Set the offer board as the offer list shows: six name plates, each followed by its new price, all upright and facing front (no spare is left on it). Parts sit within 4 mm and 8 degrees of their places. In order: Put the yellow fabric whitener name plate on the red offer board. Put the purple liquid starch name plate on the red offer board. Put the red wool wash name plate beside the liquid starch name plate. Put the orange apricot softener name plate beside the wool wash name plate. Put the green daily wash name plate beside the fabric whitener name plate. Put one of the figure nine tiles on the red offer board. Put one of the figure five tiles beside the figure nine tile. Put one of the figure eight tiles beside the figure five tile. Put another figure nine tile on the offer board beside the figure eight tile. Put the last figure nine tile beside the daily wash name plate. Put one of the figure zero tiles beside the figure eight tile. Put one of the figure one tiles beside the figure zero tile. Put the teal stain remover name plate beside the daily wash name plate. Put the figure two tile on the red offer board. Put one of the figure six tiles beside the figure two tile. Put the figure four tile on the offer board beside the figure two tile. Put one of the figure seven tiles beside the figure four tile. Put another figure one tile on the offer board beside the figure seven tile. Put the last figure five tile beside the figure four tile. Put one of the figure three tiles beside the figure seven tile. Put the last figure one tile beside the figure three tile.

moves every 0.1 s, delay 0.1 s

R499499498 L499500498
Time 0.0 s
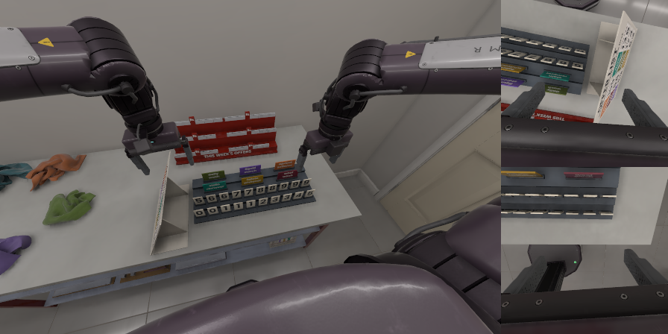C550 R551602336500600500596500529110e604512286 L442593327500600500404500471110e403510264 E483550

R500498498
R500496499
R499494499e497493503 Le500497504
R499491499e497489503 Le499495505
R499488498e498487503 Le499494505
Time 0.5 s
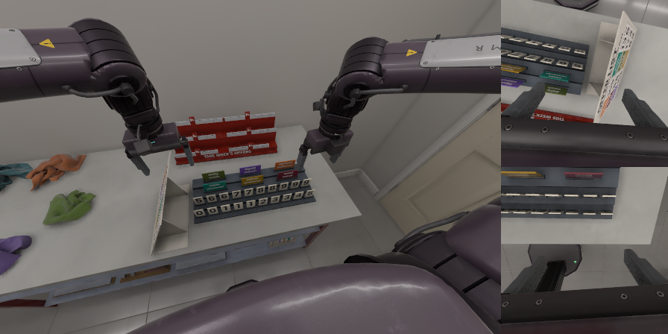C550 R551601336500600500596500529110e604511286 L442594327500600499404500471110e403510264 E483550

R500486498e498486502 L499501498e499494505
R500484498e498484502 Le499492506
R500482498e498482503 Le499491506
R499481499e497480503 Le499491507
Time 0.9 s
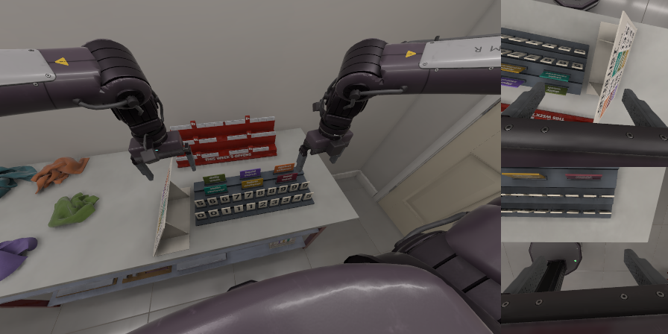C550 R551602336500600500596500529110e604511286 L442600327500600499404500471110e402512266 E483550

R499480499e497479503 Le499491507
R499479498e497478502 Le499490507
R499478498e498478502 Le500490507
R500478498e498479502 L500500498e500490507
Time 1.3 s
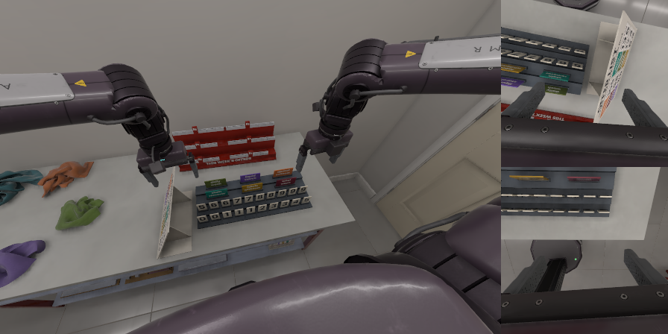C550 R551602336500600500596500529110e604512286 L442609327500600499404500471110e401517268 E483550

R500478498e498479502 Le500490507
R500480498e497479503 Le501490507
R499481499e497479503 Le501491507
R499482499e497481503 Le501492506
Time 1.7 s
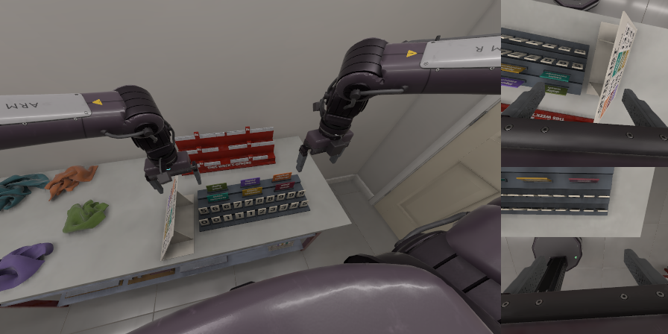C550 R551602336500600500596500529110e604512285 L442619326500600499404500471110e401522270 E483550

R499484498e497483503 Le501493506
R500486498e498486503 L499499499e501494505
R500488498e498489502 Le501495504
R500491498e497491502 L500498498e501497503
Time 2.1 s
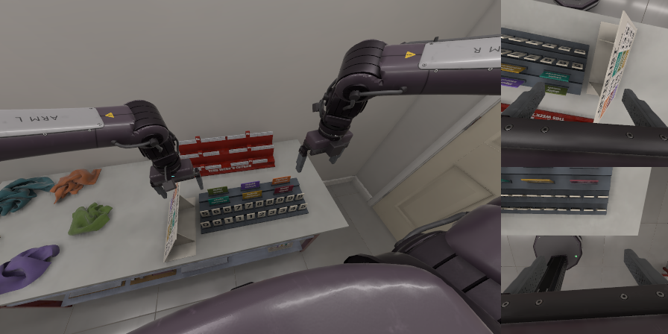C550 R551602336500600500596500529110e604512286 L443626326500600499404500471110e401525272 E483550

R499493498e497493503 Le501498502
Re497496503
hold
hold
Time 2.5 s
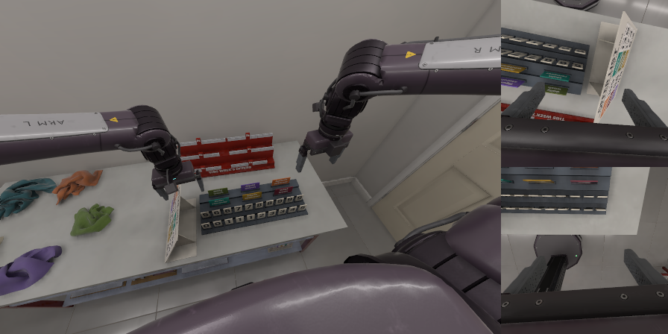C550 R551602336500600500596500529110e604512286 L443628326500600500404500471110e401527273 E483550

L499499499
hold
hold
B500501497
B501502491
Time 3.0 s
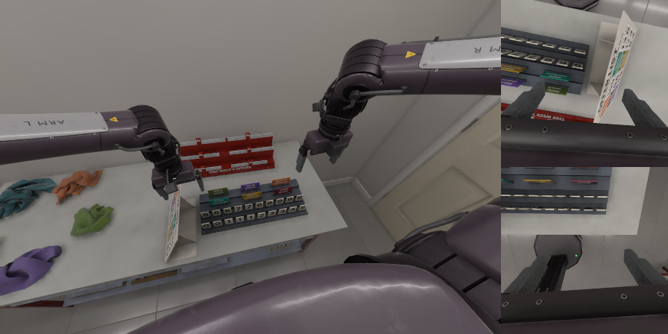C550 R551602336500600500596500529110e604512286 L443628327500600500404500471110e401527273 E483550

B502503483
B502505475
R500499499 B503507467
B504508460
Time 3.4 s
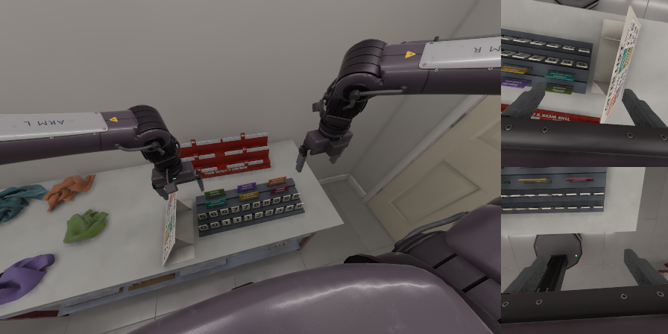C550 R551602336500600500596500529110e604512286 L443628327500600500404500471110e401527273 E483550

B505509453
B505510447
B506512441
B507513436
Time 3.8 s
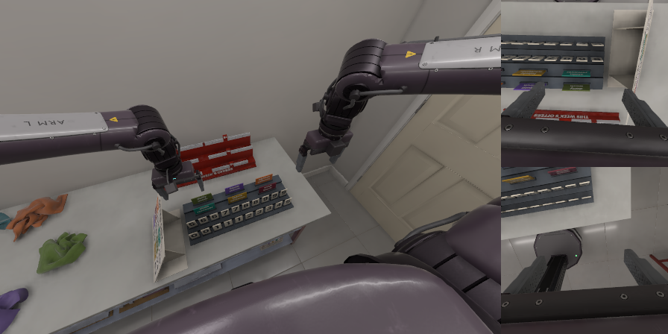C550 R551602336500600500596500529110e605512284 L443628327500600500404500471110e401527275 E483550

B507514431
B507514427
B508515424
B508515422
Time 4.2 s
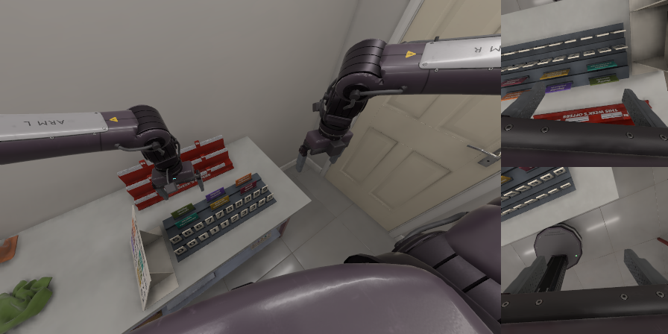C550 R551602336500600500596500529110e604512286 L443628327500600499404500471110e401527273 E483550

B508515420
B509516420
B509516420
B508515421
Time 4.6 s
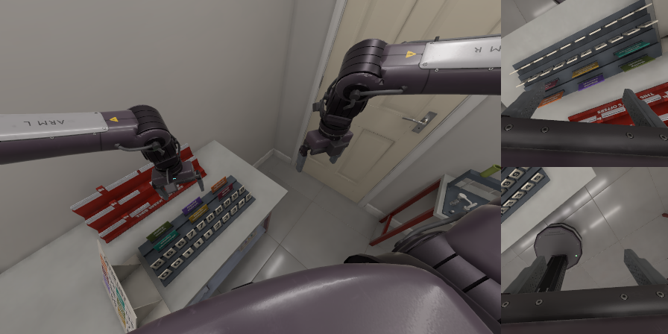C550 R551602336500600500596500529110e604512286 L442628327500600500404500471110e400527273 E483550

B508515423
B508515425
B507514427
B507513432
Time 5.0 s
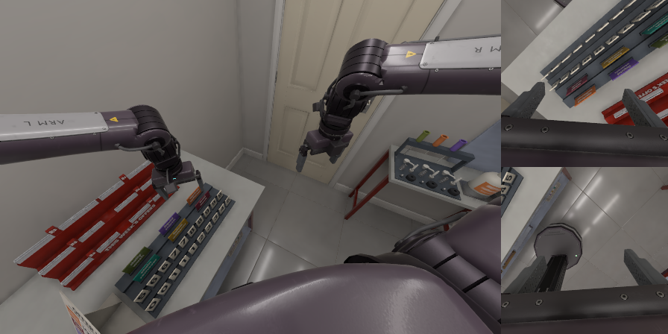C550 R551602336500600500596500529110e604512286 L443628327500600499404500471110e401527273 E483550

B506513437
B506512442
B505510448
B505509454
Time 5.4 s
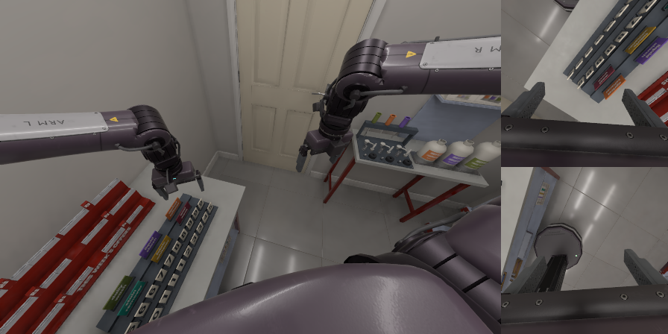C550 R551602336500600500596500529110e604512285 L443628327500600499404500471110e401527273 E483550

B504508461
B503506469
B502504476
B501503484
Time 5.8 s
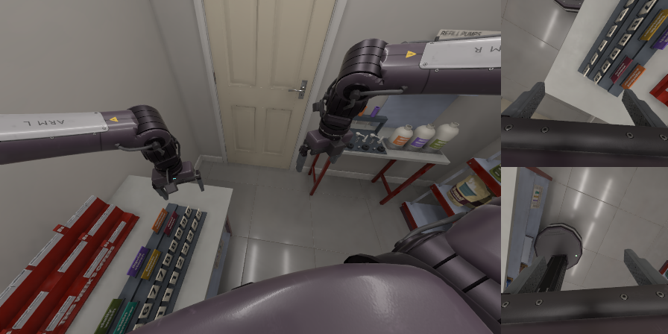C550 R551602336500600500596500529110e604512285 L443628326500600499404500471110e401526273 E483550

B501502492
hold
hold
hold
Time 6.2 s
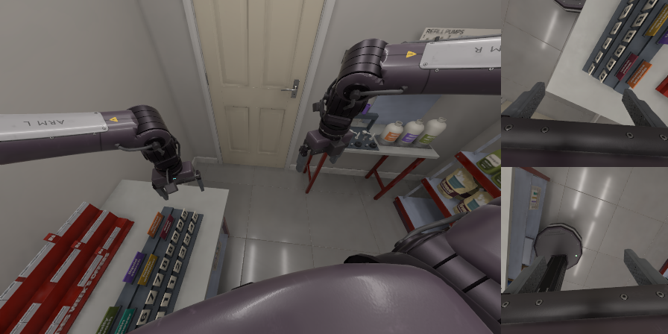C550 R551602336500600500596500529110e604512286 L442628327500600500404500471110e401526273 E483550

hold
hold
E502500
E517499
E543498
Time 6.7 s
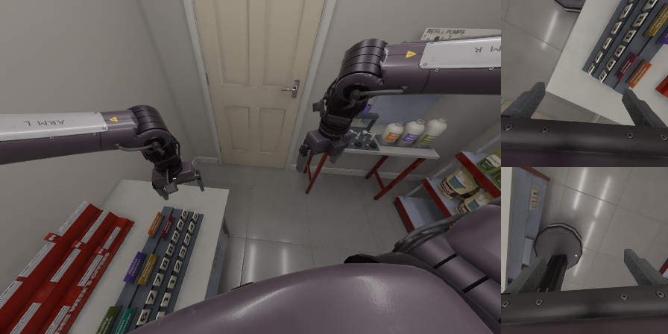C550 R551602336500600500596500529110e604512285 L443628327500600500404500471110e401527273 E483550

E576497
E606495
E630494
E644493
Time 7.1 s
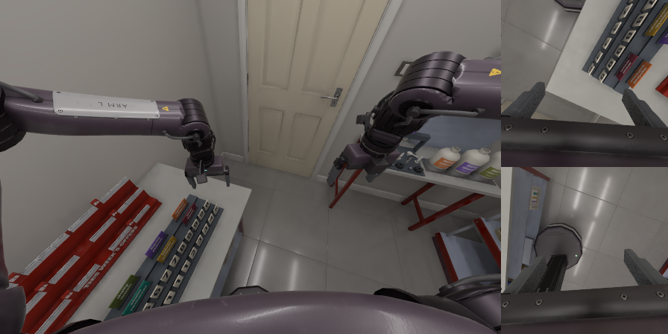C550 R572602322500600500600500508110e613512262 L464628336500600500400500492110e412527293 E495549

E649493
E642494
E625495
E599496
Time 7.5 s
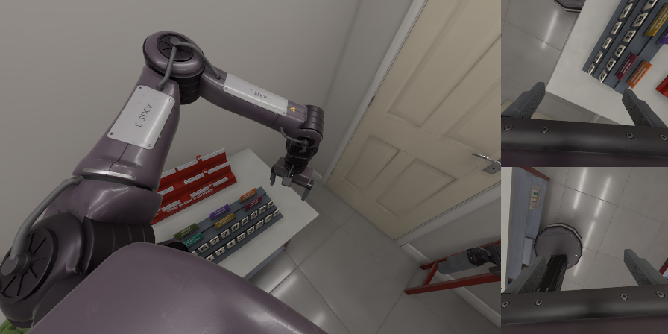C548 R614603252500600500581500441110e606513180 L541629333500600500419500559110e473527334 E536547

E566497
hold
hold
hold
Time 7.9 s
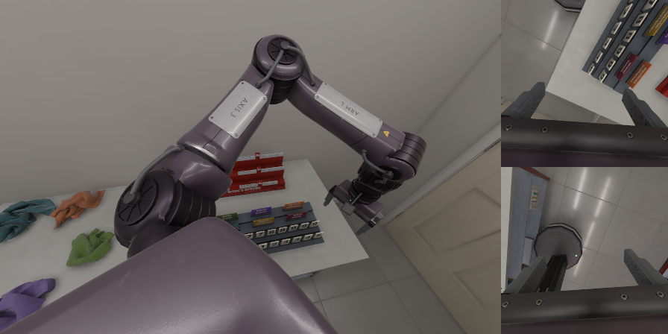C547 R615603211500600500556500417110e582513146 L575629312500600500445500583110e511528337 E556546

hold
hold
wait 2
L492504503500501500460e497509506
L486510507500503500460e492514511
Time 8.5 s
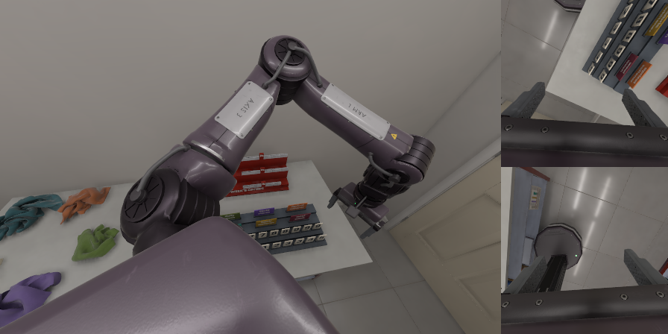C547 R615603209500600500554500416110e581513145 L576629311500600500446500584110e513528336 E557546

L479517510500504500460e487517515
L473521513500505500500e482521518
L467525516500506499500
L464529518500507499460
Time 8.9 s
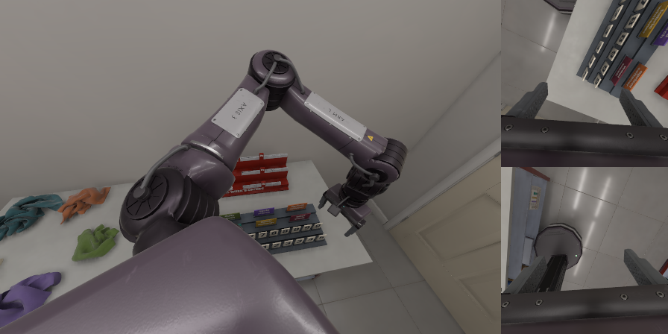C547 R615603209500600500554500416110e581513145 L568636315499600500451500587095e506535343 E557546

L462530517500508500460e473518515
L462530517500508500460e470524515
L463530518500507500472e466528514
L463530518500507500500e467526510
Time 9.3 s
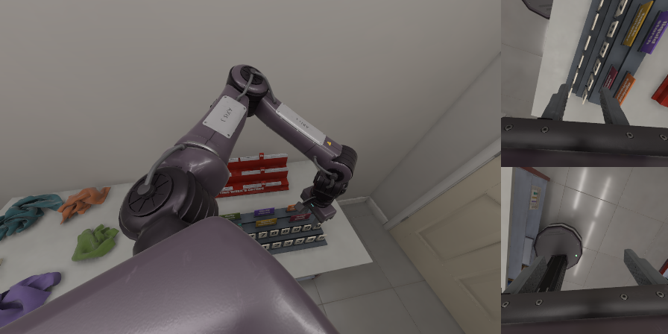C547 R615603209500600500554500416110e581513144 L552650323500600500461500592037e493544351 E557546

L463530518500508500500e468523507
L463530518500508500500e467519505
L463530518500507500500e466520502
L464529517501507500500
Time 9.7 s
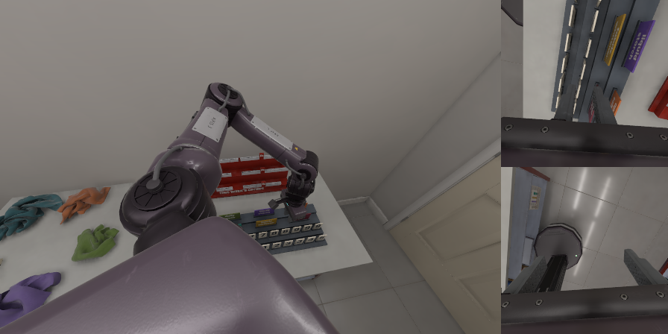C547 R615603209500600500554500416110e581513144 L536664331500600499473500596024e478554354 E557546

L468526515501506499500
L472524513500505500500
L480520509500504500500e486511498
L487515506500503500500
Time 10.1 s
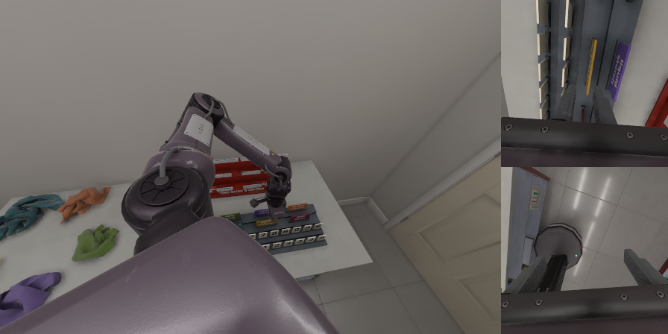C547 R615603209500600500554500416110e582513144 L523675338500600500481500598024e466560354 E557546

L492511503
L497507500
L499503499
hold
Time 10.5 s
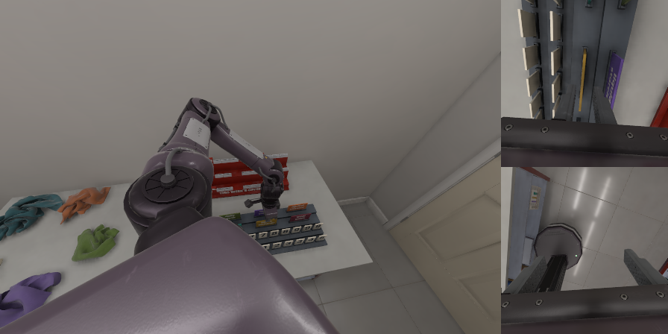C547 R615603209500600500554500416110e582513144 L518682340500600500485500599024e464563353 E557546

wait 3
L499499499
hold
L499499499
hold
hold
L500511498
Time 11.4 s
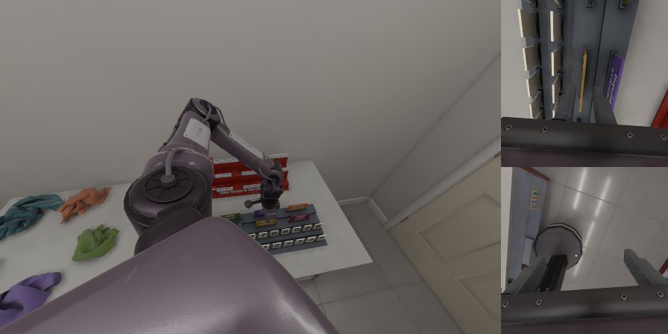C547 R615603209500600500554500416110e582513145 L518682340500600500484500599024e463563353 E557546

L501523497
L501522497
L501516499
L499508499
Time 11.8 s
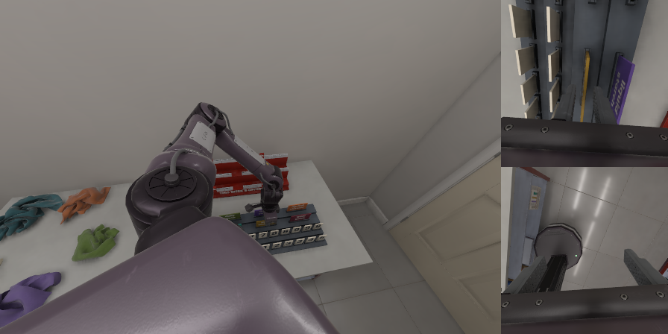C547 R615603209500600500554500416110e582513145 L519689339500600500484500599024e468566353 E557546

hold
hold
hold
L500499500500500500476
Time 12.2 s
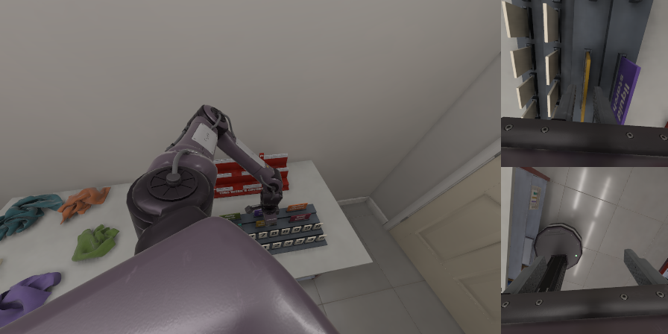C547 R615603209500600500554500416110e582513144 L518692339500600500484500599024e468567353 E557546

hold
hold
L499500499
hold
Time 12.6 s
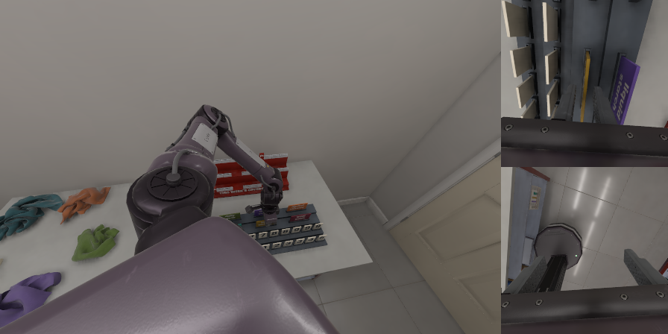C547 R615603209500600500554500416110e582513145 L519692340500600500484500599024e469567353 E557546

hold
L499498499
L499491499
L500483500
